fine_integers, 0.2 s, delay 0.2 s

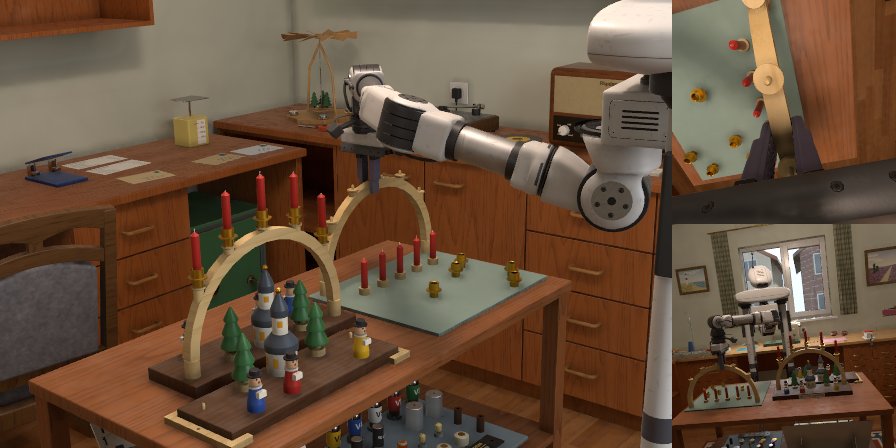R 819 -249 208, -1 -1 -100, 98 -18 0, 18. Base. Camera -143 1484 706, 50 -82 -28, -86 -51 -3
81875,-24862,20829,24126,20100,-137,1774,0,0,0

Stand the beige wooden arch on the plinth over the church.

80840,-24288,26605,24123,20078,-148,48,8,-1,0
